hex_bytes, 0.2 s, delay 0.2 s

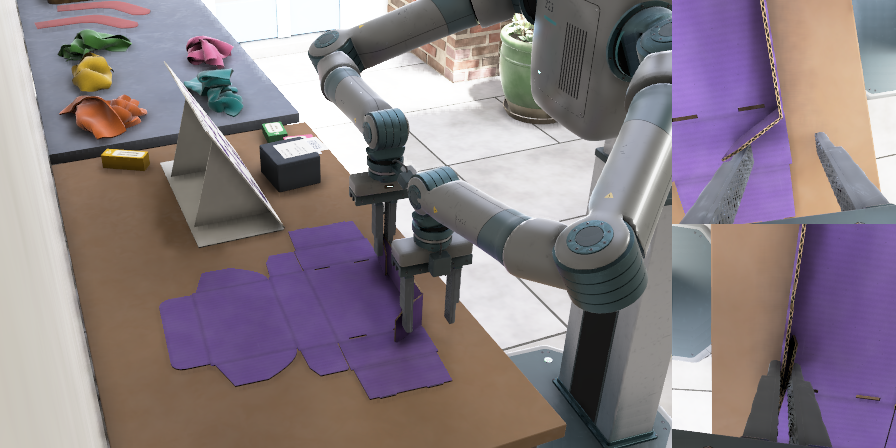R 83 908 1391, 0 100 0, -96 0 -29, 9. L 152 910 1163, 1 100 1, 96 -1 28, 68. Base. Camera 959, -1 52 85, 100 1 0

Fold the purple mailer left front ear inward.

7FB803802800800800FFA94B8297FF7F680F7FEA34800800800
